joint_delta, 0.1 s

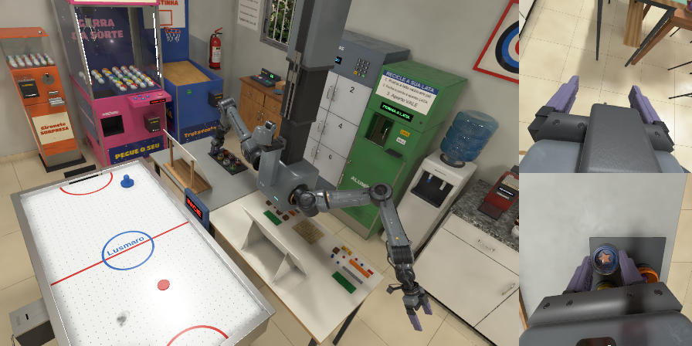R joints -13 131 -97 103 25 12 -10, 16 -772 51, 8 -27 -96, -96 -28 0, 48. L joints 54 145 -86 95 -44 -11 148, -50 892 211, -10 70 -71, 99 14 0, 94. Torso joints 303. Base. Camera 968 933 1322, -52 -61 -60, -82 56 13

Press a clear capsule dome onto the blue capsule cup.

R499496501499498498500491 L500500501499500501499500 B500500500
